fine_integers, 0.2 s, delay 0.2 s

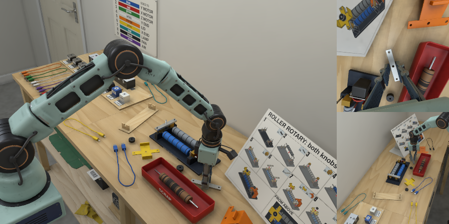R 583 -190 23, 1 -1 -100, -85 -52 0, 23. Base. Camera -72 -739 888, 54 63 -56, 77 -64 2
58274,-19004,2317,27368,-15381,109,2303,0,0,0

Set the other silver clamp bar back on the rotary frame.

58274,-19006,2316,27368,-15379,111,0,-16,0,0
